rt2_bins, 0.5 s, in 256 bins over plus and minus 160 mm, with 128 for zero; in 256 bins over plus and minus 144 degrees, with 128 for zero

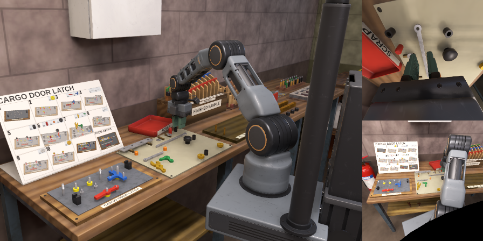R 507 -304 63, 0 0 -100, -98 22 0, 22. Base. Camera -83 941 562, 40 -86 -33, -90 -43 3

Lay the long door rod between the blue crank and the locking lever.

0 128 127 118 128 128 128 196 128 128 128
